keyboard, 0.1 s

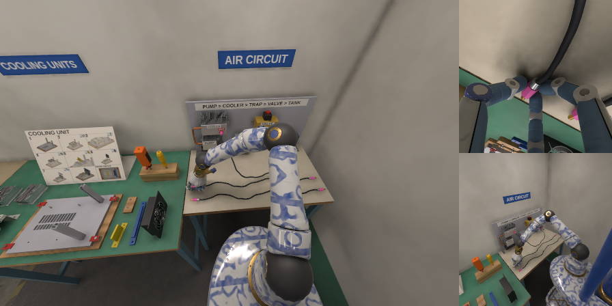R -188 723 438, -32 94 5, 9 9 -99, 16, tips 0 -21 147, 11 7 143, -13 8 147. Base. Camera 736, 0 72 69, 100 0 0

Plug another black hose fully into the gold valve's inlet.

> r5 x16 thumb 0 8 -4 index -9 -5 -6 middle 9 -5 -6
